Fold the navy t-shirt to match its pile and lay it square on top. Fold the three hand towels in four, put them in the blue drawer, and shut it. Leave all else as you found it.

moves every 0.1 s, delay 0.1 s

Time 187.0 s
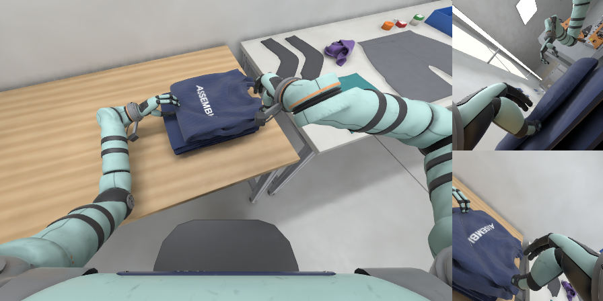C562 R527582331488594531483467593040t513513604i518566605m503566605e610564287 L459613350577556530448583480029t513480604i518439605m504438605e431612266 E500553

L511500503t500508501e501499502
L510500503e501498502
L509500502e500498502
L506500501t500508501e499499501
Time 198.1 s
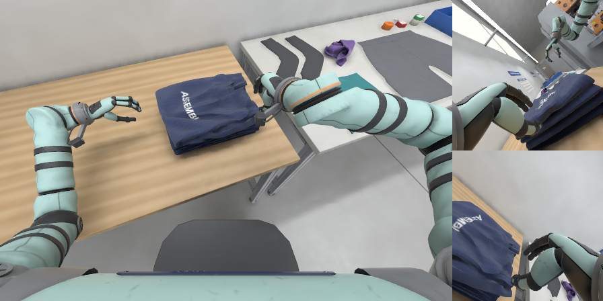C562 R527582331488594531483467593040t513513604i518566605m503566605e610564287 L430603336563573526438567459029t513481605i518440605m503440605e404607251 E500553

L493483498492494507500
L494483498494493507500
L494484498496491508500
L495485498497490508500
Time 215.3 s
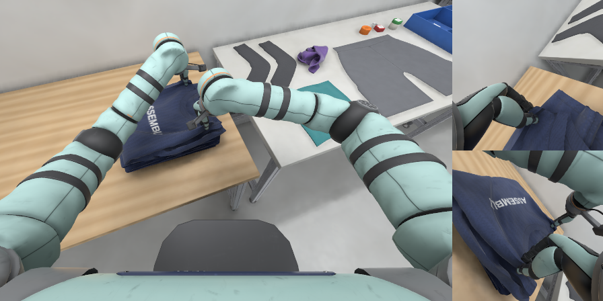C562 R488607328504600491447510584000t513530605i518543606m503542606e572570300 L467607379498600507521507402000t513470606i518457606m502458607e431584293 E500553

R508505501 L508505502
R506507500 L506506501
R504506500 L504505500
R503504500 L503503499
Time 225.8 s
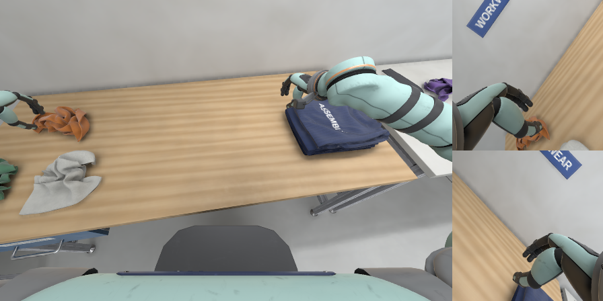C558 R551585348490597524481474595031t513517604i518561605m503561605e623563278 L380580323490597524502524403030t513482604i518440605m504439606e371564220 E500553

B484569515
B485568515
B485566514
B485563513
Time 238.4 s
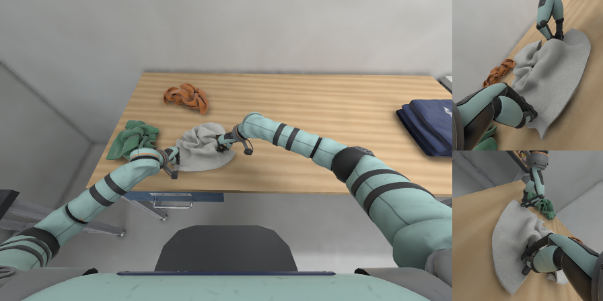C558 R504648342500600502404499527000t513549600i517551604m504531601e583590293 L455648328500600504478504402000t511461602i517464603m504463604e398606250 E500553

R504485495503511501500 L500485502503499500500
R505485496503511501500 L500485502503499500500
R504485496502511501500 L501485502503499500500t504483492i498509495m500503497
R504485496502511500500t503514491i499486494m500502499 L501485502503499500500
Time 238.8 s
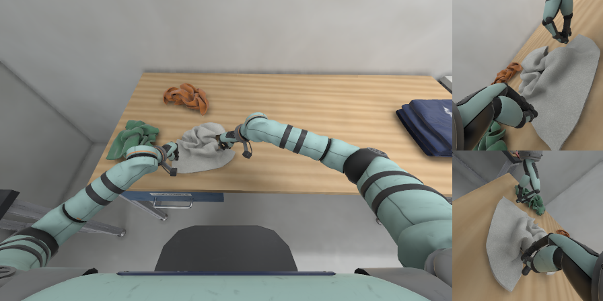C558 R506642341499600506410497543000t513549600i517551604m504531601e589589291 L455642329500600509480509402000t511461602i518464603m504463604e398606250 E500553

R504486496502511500500t502506496i500492497m499505500 L500486502503500500500t503487494i498507496m500502498
R504489496502509500500t501498500i500497500m499507502 L500488501502500500500t502494497i500504499m500501500
R503491497501506500500t500491502i501502501m499508503 L501491501502499500500t500501499i500499500m499499501
R501494498500503501500t500491502 L501495500t499505500i499497501m499498501
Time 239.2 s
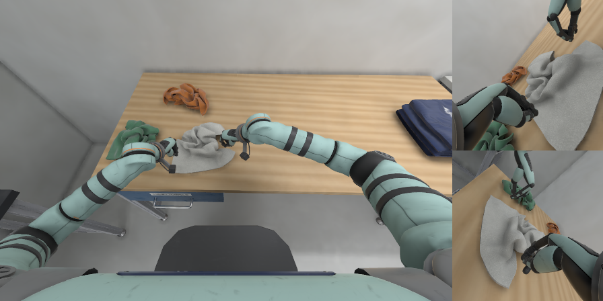C558 R507636339500600509418495556000t513548600i518552605m504534601e592590289 L455636331500599513480513403000t512460602i520463604m504461604e397605251 E500553

Rt499493502 Lm499498501
Li500499501
hold
Rt498491502i500498500m500503501 Lt499503501
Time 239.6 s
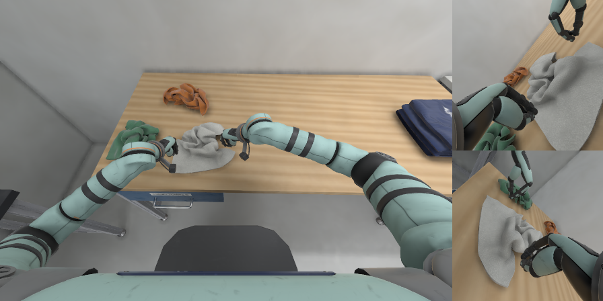C558 R508635339500600509419495559000t514542601i518554606m503539603e593590289 L455635331500599514481514403000t511462601i519460605m503461604e398605251 E500553

Rt498494502i500495500
R500499498m500502501
R500500498t498497502i500494500 Li501498501
Rt498499501i500494500 Lm499498502
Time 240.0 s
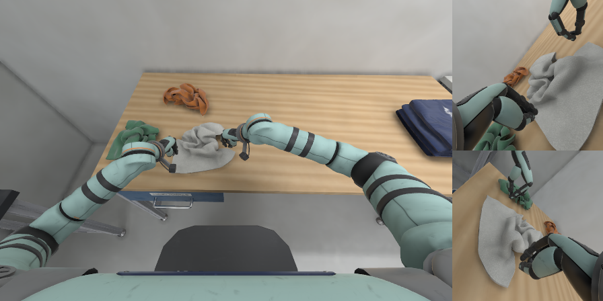C558 R507635339500600509419495559000t513537603i518550606m503542604e593590289 L455635331500599514481514403000t511462601i519460605m503461604e398605251 E500553

R500499499i499494500
Rt499502499i499495499
Rt500514494i499490495m501496498 Lm500499500
Rt500510496i499496498m500499499 Lt499505501i500497501m500496500
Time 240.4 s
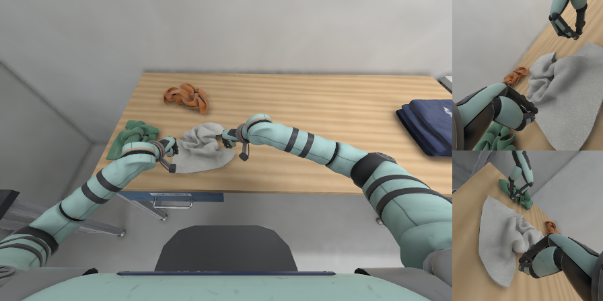C558 R507635339500600509419495558000t512536604i518545606m503542604e592590289 L455635331500599514481514403000t511463602i520458605m502459606e398605251 E500553

R500500499500498499500t499492500i500510501m500513501 L500500498t499517503i501487503m500485502
R500501499500497499500t499471502i502526502m499529502 L500501497499500500500t499530502i502473502m498471502
R500502499499496500500t499464501i501529500m500531500 L501503496499499500500t500530501i500469500m500470500
R500503499499494500500t500472500i500522499 L501503495499498500500i499475498m501480498
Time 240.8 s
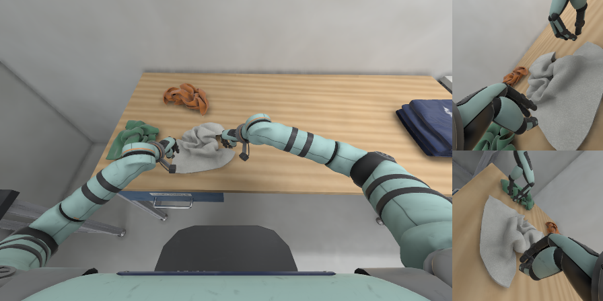C558 R507636339500600508418495557010t511530604i518553606m503553605e592590289 L455636331500599513481513403019t510478604i521447608m501445608e397606251 E500553

R500502499499494500500i499511498m500510499 L501503495t501510499i498486497m502490498
R500502499499494500500t501495500m500504500 L501503495499499500500t501503500i498493497
R500503498499494500500t501498500 L501504495t501501500
R500503498498494500500 L500504495499499499500i499499499
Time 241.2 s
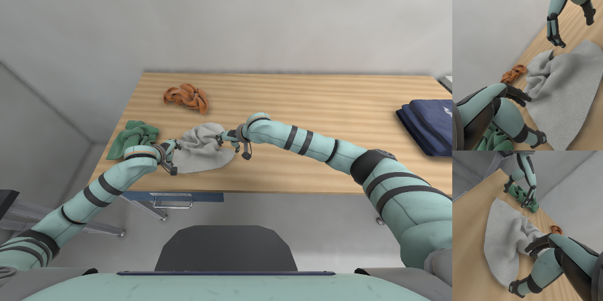C558 R507638339500600507413496549059t511503604i518575605m503575605e592589290 L455638329500599512483512402060t511497604i520425607m502425606e398607249 E500553

R500503498498495500500t501500500 L500504495499498499500t501500500
R500503498499495500500 L501503495499498500500i499500500
R500503499499494500500 L501503495499499500500t501499500m501500499
R500502499499494500500 L501503495499499500500
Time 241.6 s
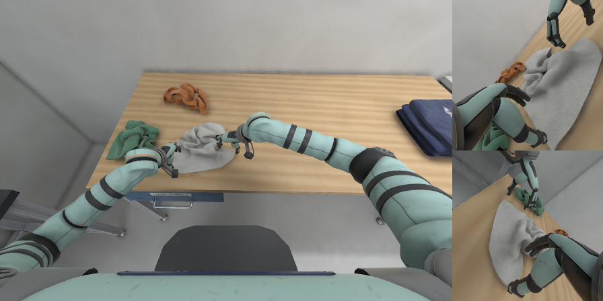C558 R507640338499600504409498542060t512503604i518575605m503576605e591588291 L455640327501599510486510402061t512498604i518424606m503424606e399608248 E500553

R500502499499494500500 L501504495499499500500
R500503499499494500500 L500504495499499500500
R500503498499495499500 L500503495499499500500
R500503498499494499500 L501503495499499500500
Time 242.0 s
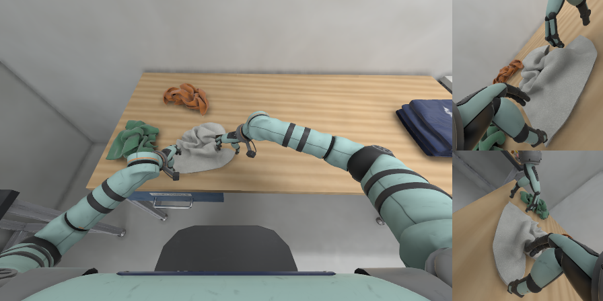C558 R507642338499600502406498533060t512503604i518575605m503576605e590587292 L456643325501600509487509401060t512497604i518424606m504424605e400609246 E500553

R500503499499494500500 L501504495498498500500
R500502499499495500500 L501503496
R500501499499496500500 L501502497
R500500499
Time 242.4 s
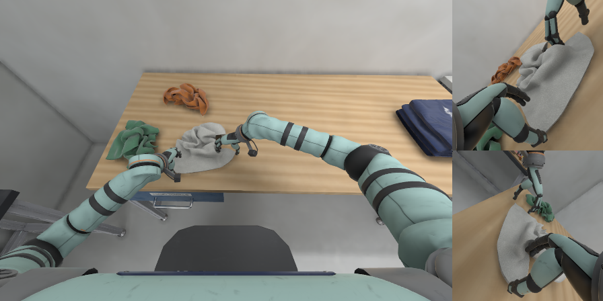C558 R506643338500600501403500525060t512503604i518575605m503576605e589587293 L456645323500600506489506401060t512497604i518424606m504424605e400610245 E500553

L501499498
hold
hold
hold
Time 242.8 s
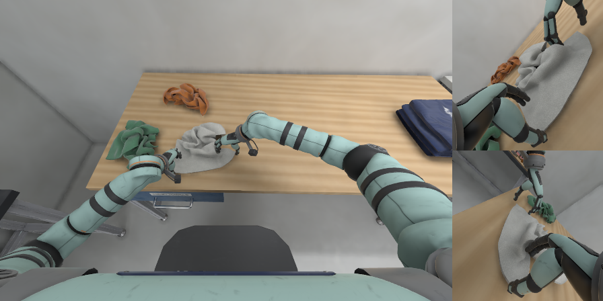C558 R506644338500600500403500523060t512503604i518575605m503576605e588588293 L456645323500600506489506401060t512497604i518424606m504424605e401610244 E500553

R501501499 L500500499
R501502499500500501500 L500501499
R500503499501500502500 L500502499
R500504499501500503500 L500503499
R501505498501500503500 L500504499
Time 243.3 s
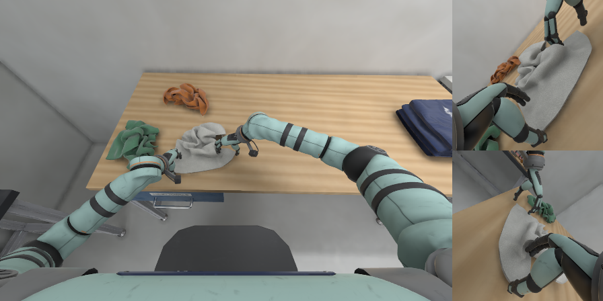C558 R506645338498600501403498523060t512503604i518575605m503576605e588589292 L456646323501600506489506401060t512497604i518424606m504424605e401610244 E500553

R501506498501500503500 L501504499
R501506499 L501504500
R501505499500500502500 L500503500
R501503499501500503500 L500502499
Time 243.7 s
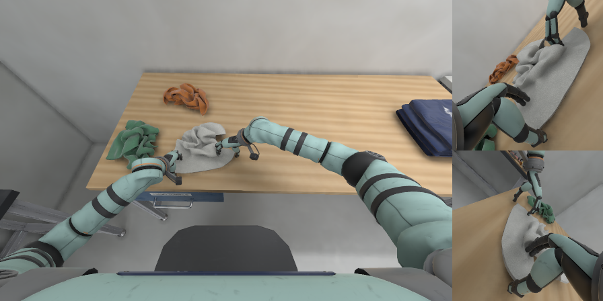C558 R506648338494600501403494523060t512503604i518575605m503576605e588591290 L456649323500600506489506401060t512497604i518424606m504424605e401610244 E500553

R500502499 L500502499
R500501499
hold
Rm500500501
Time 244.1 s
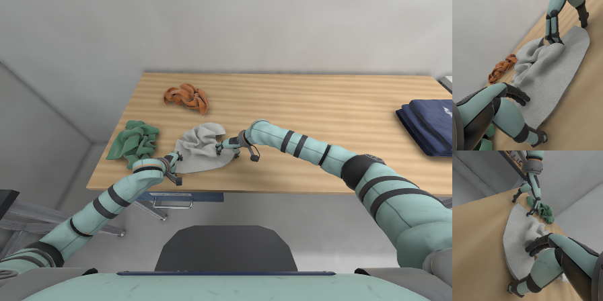C558 R506650338491600502403491523060t512503604i518575605m503576605e588593289 L456650323500600506489506401060t512497604i518424606m504424605e401611244 E500553

Ri499501501
Rt500504500i500496500m500497500 Lt500495500m500503500
Rt500506500i500494500m500495500 Lt500493500i500503499m500505500
Rt500506500i500496500
Rt500506500i500495500m500495500 Lt500494501i500504500m500505501
Rt500505500i500495500m500495500 Lt500494500i500506500m500505500
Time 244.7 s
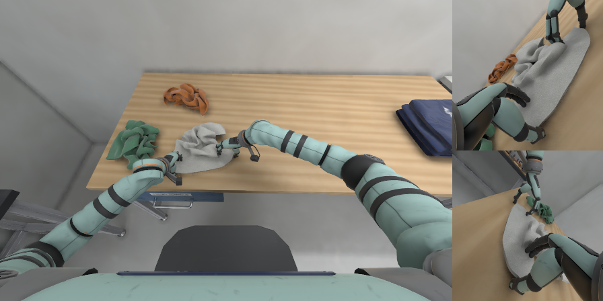C558 R506650338491600502403491523052t513508604i518572605m503572605e589593289 L456650323501600506489506401051t512491604i518427605m504428605e401611244 E500553

Rt500505500i500495500m500495500 Li500506500m500505500
Rt500504500i500495500m500495500 L501500499i500505500m500505500
Rt500504500i500495500m500495500 Lt500497500i500505500m500505500
Rt500504500i500495500m500495500 Lt500497500i500505500m500505500
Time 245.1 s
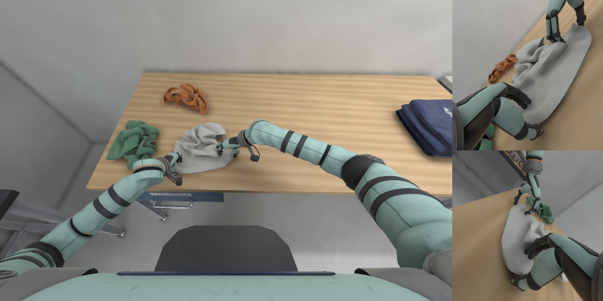C558 R506650338491600502403491523042t513513604i518568605m503567605e589593289 L456650323500600506489506401041t512487604i518433605m504434605e401611244 E500553

Ri500495500m500495500 Lt501496500i500505500m500505500
Rt500503500i500495500m500495500 Li500505500m500505500
Rt500503500i500495500m500495500 Lt500496500i500505500m500505500
Rt500504500i500495500m500495500 Li500505500m500505500
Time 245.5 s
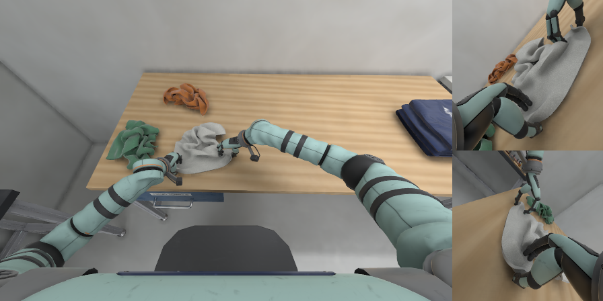C558 R506649338491600502403491523034t513517604i518564605m503563605e589593289 L456650323501600506489506401032t513483604i518438605m504439605e401611244 E500553

Ri500495500m500494500 Lt500497500i500505500m500505500
Rt500504500i500494500m500494500 Lt500496500i500505500m500505500
Rt500504500i500494500m500494500 Li500505500m500505500
Ri500494499m500494499 Lt500496500i500506500m500505500
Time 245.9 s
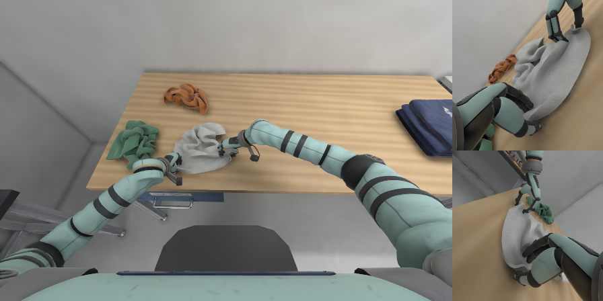C558 R506649338491600502403491523026t513520604i518560606m503557606e589593289 L456650323501600507489507401024t513480604i518443606m504444605e401611244 E500553

Rt500504500i500493499m500494499 Lt500496500i500506500m500505500
Rt500504500m500494499 Lt500496500i500506500m500505500
Rm500495500 Lt500496500i500507499m500505500
Rt499504500i499500500m501495500 Lt500496500i500507499m500505500
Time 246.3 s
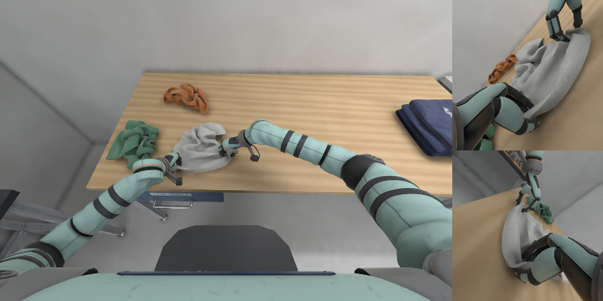C558 R506649338491600502403491523017t513524605i518556606m503551605e588593289 L456650323501600507489507401014t513476604i518448606m504450605e401611244 E500553

Rt499505500m501495500 Lt500496500i500507499m500505500
Rm500494500 Lt500496500i500506500m500505500
Rt500505500m500494500 Lt500495500i500506500m500505500
Rt499506500m500493499 Lt500495500i500507499m500505500
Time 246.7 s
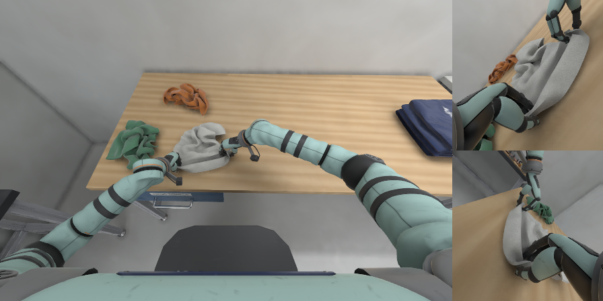C558 R506649338491600502403491523013t513527605i518557606m503548606e588593289 L456650323501600507489507401006t513473605i518453606m504455606e401611244 E500553

Rt499507500m500497499 Lt499494500i500508498m500506500
Rt499508499 Lt499495499i499505499m500502499
Rt500509499 Lt500489497i498508497m500504498
Rt500507498i500497499m501495498 Lt500484495i498510496m500506497
